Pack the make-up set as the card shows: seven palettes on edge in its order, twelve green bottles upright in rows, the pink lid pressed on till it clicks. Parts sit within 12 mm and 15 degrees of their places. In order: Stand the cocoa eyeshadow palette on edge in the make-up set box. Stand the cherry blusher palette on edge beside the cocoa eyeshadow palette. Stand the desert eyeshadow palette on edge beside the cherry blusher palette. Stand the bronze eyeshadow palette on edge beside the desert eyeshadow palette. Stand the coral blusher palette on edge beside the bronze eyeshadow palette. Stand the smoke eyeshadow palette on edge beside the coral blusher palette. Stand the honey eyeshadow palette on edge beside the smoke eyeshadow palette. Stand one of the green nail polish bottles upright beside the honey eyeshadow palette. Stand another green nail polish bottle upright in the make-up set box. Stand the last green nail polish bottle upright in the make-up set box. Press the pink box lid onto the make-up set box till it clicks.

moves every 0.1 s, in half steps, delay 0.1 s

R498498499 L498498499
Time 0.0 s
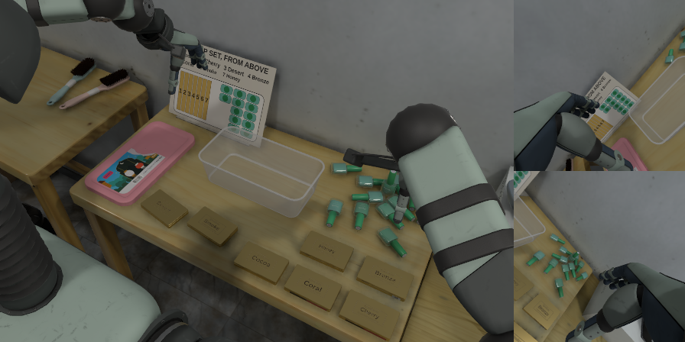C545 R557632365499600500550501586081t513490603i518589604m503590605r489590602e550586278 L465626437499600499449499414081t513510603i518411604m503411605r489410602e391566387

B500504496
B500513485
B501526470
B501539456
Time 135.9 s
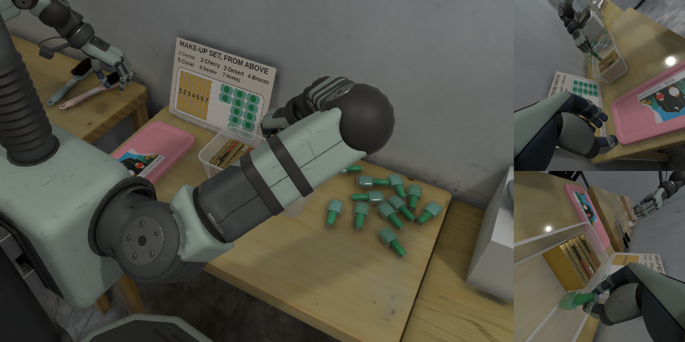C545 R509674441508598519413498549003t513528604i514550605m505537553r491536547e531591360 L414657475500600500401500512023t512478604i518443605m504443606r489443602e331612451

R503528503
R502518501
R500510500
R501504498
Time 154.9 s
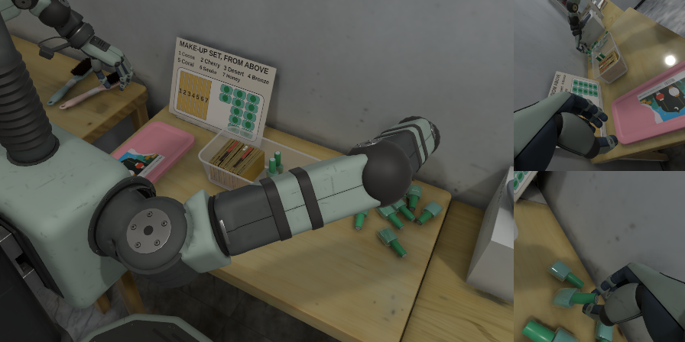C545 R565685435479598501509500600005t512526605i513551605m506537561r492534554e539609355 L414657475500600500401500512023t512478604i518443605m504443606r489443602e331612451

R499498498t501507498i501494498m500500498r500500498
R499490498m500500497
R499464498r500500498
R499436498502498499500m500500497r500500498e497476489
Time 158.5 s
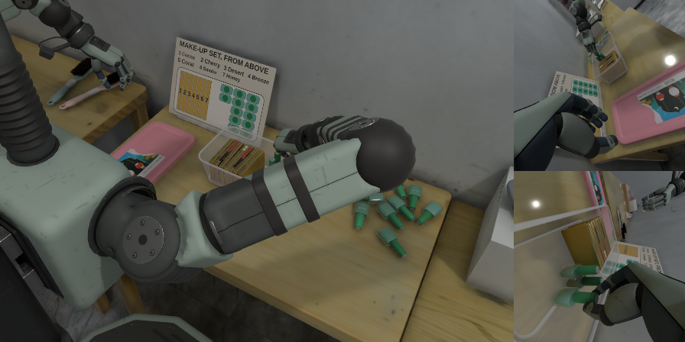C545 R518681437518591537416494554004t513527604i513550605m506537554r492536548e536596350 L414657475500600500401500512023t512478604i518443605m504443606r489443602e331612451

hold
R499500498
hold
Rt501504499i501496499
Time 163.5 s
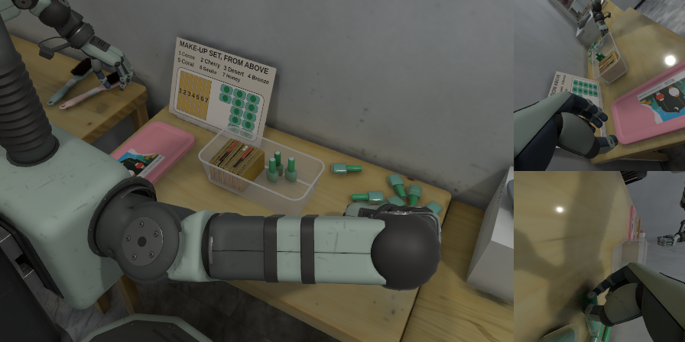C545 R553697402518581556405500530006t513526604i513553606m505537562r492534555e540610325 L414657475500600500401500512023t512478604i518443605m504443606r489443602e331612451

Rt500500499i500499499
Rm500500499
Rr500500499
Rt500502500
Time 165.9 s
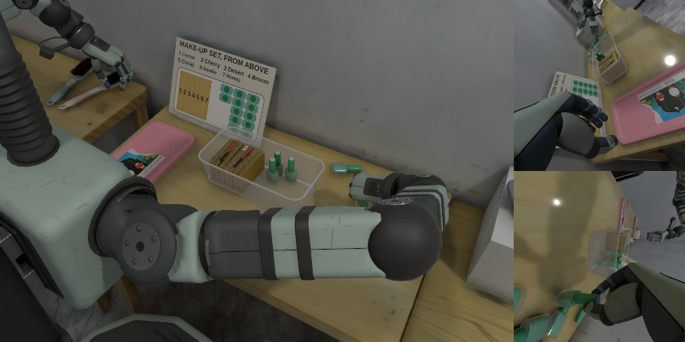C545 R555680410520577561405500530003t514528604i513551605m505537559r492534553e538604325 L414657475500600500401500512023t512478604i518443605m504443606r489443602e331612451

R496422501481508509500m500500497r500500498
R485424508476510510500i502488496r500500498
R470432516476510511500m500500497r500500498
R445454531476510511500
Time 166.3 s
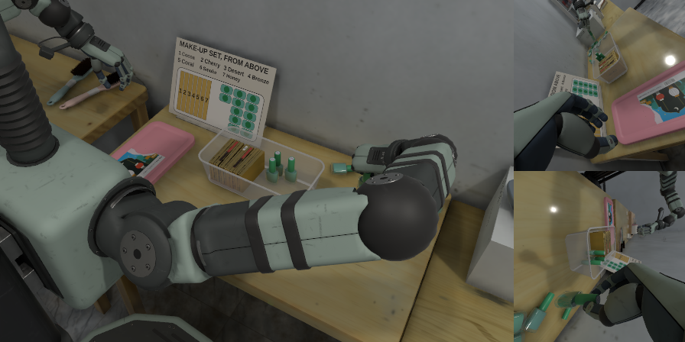C545 R553664411518586549407499536003t514528604i513551605m505537556r492534551e535594325 L414657475500600500401500512023t512478604i518443605m504443606r489443602e331612451

R420476543476510511500m500500498r500501498
R408488548476510511500
R408490550476510511500i502487496m500501498r500501498
R408492550476510511500
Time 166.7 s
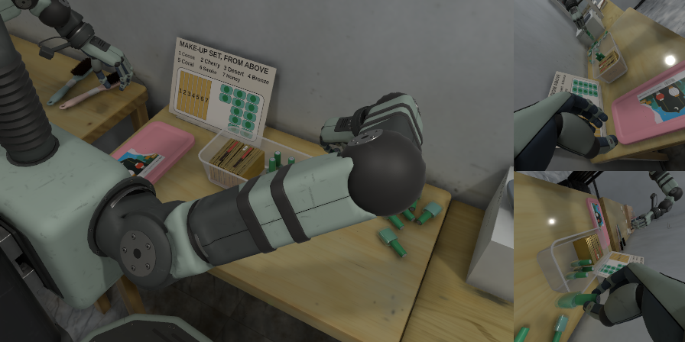C545 R536659420513594530410498543003t514528603i513551605m505537554r492535548e532587333 L414657475500600500401500512023t512478604i518443605m504443606r489443602e331612451

R410494548476510511500
R420500543478510512500
R433506534480508511500t500512496r500501499
R461506519488506507500
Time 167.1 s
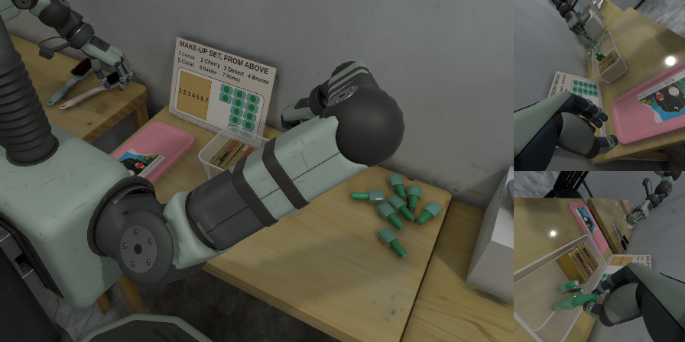C545 R518659429506599511413500550004t514528603i513551605m505538553r492535547e529583347 L413657475500600500401500512023t512478604i518443605m504443606r489443602e331612451

hold
hold
hold
hold
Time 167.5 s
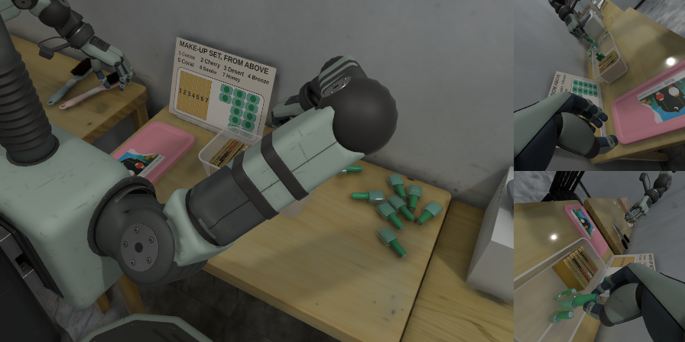C545 R514660431504600507414500551004t513528603i513551605m505538553r492536547e528582351 L413657475500600500401500512023t512478604i518443605m504443606r489443602e331612451

hold
R501502496509488498500
R502504494517478499500
R502508494521474498500
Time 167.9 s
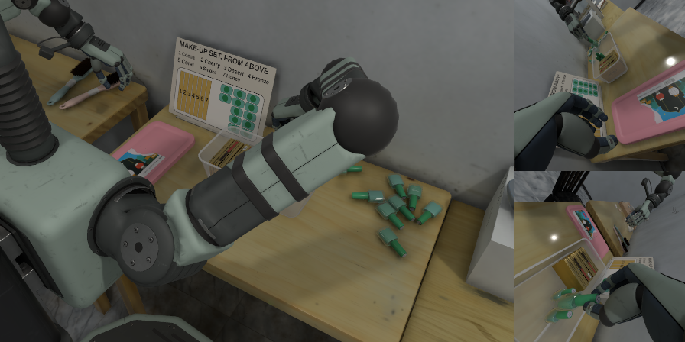C545 R514660431504599512411498546004t513528603i513551605m505538553r492536547e528583351 L413657475500600500401500512023t512478604i518443605m504443606r489443602e331612451

R502512494521474498500
R502522494515480498500e515524498
R501536496511488499500e515526507
R501546498e512524514
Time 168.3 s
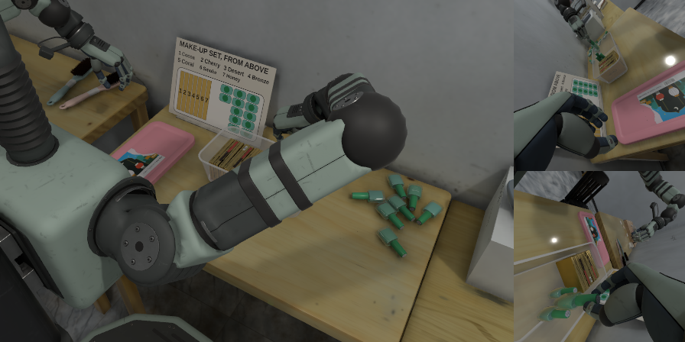C545 R515664431502597526405494531004t513528603i513551605m505538553r492536547e531586349 L413657475500600500401500512023t512478604i518443605m504443606r489443602e331612451

R501552498
R501552498500500500500
R501550498
R499542502
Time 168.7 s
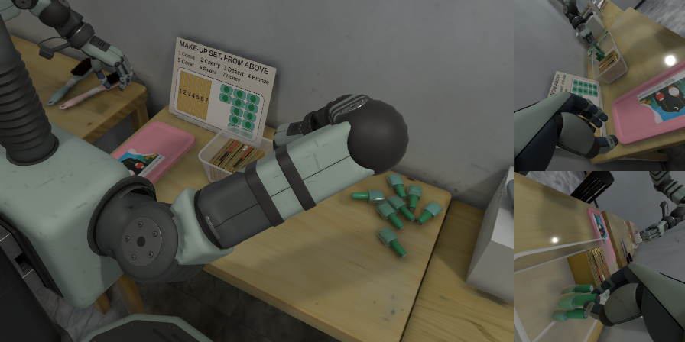C545 R515675431502596527405493529004t513528603i513551605m505538553r492536547e533591352 L414657475500600500401500512023t512478604i518443605m504443606r489443602e331612451

R500530506
R498518506
R499512502
R501506498t499511497i502487495
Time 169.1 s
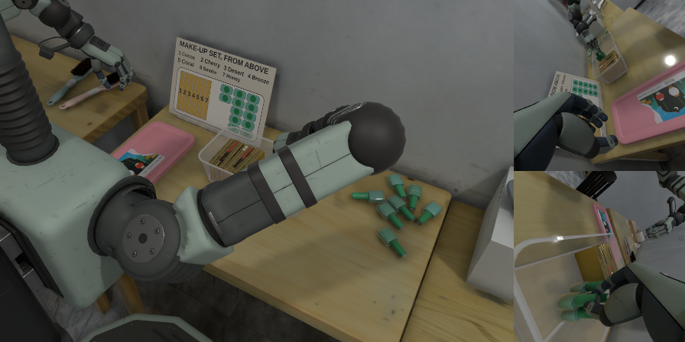C545 R515682432502596527405493529004t513528603i513551605m505538553r492536547e534595356 L414657475500600500401500512023t512478604i518443605m504443606r489443602e331612451

hold
hold
hold
Rt502513496
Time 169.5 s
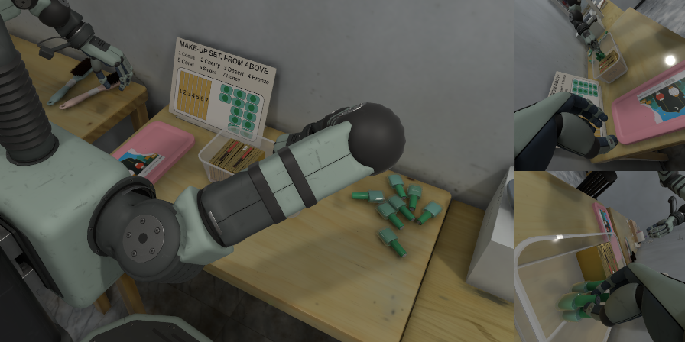C545 R515682432502596527405493530004t512527604i513550605m505538553r492536547e534595356 L413657475500600500401500512023t512478604i518443605m504443606r489443602e331612451

hold
Rt501507498i501494498
Rt499500500i500499500
Rt499499500i500501500
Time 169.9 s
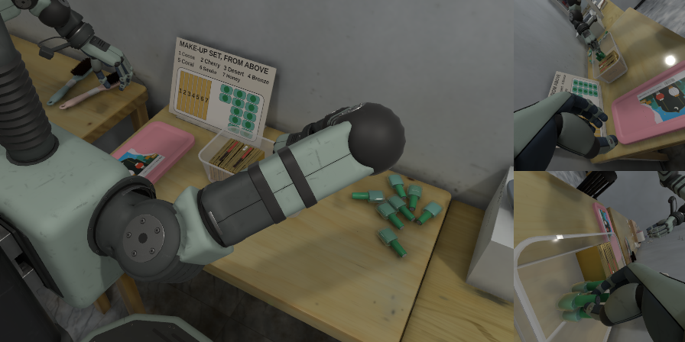C545 R515682432502596527405493530004t512527604i513551605m505538553r492536547e534595356 L413657475500600500401500512023t512478604i518443605m504443606r489443602e331612451

hold
Rt500499500i500501500
Rt500499500
Rt500496500i500504500
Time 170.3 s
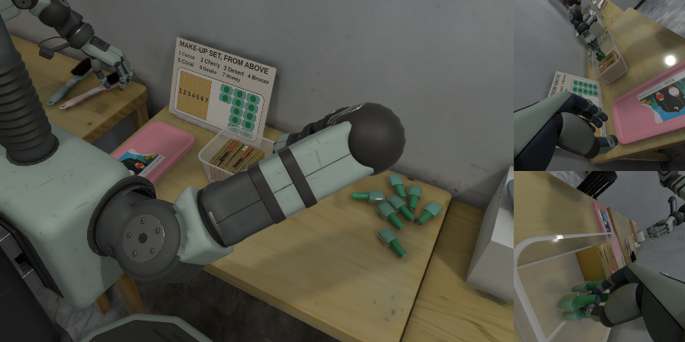C545 R515682432502596527405493530007t511525604i513552605m505538553r492536547e534595356 L413657475500600500401500512023t512478604i518443605m504443606r489443602e331612451

Rt500497500i500503500
hold
Rt501499500i500501500m500499504r500499504
R499488498i500501500m500500505
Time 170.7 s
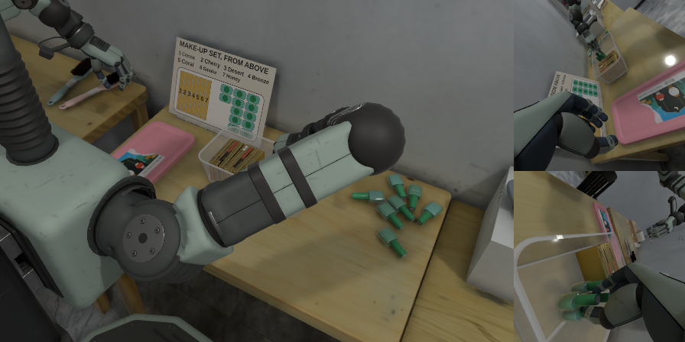C545 R515682432502596527405493530012t511522604i513555605m505538553r492536547e534595356 L413657475500600500401500512023t512478604i518443605m504443606r489443602e331612451

R499468498i500501500m500499504r500500505
R504452493m500498504r500499505
R515448484m500499504r500499504
R531460472498512506500m500500504r500499503
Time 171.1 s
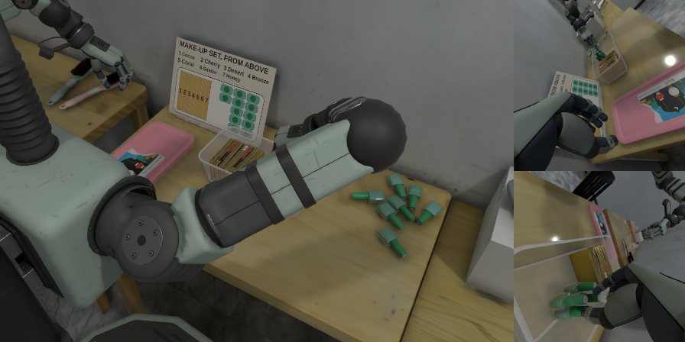C545 R516675431502596527405494530012t512522604i513556605m505536558r492535553e533592354 L413657475500600500401500512023t512478604i518443605m504443606r489443602e331612451

R548482458498536514500m500501503
R559498449498554520500e523532409
R562502446497560522500i499501500e520542406
R562502446496560522500
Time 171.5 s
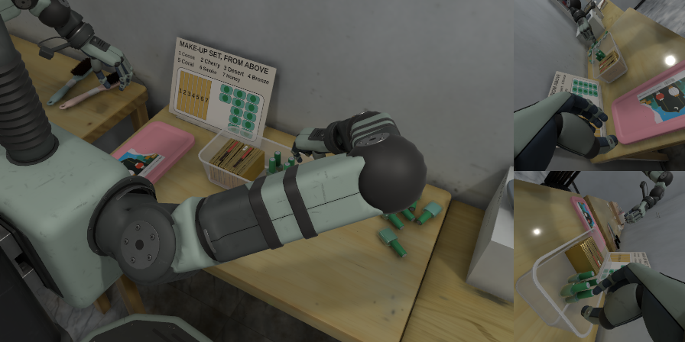C545 R526671422499597526419484556012t512522604i513557605m505537562r492534555e536594339 L414657475500600500401500512023t512478604i518443605m504443606r489443602e331612451

R562502448496558522500
R562502448496558522500
R562504448496560520500
R560504447496560520500
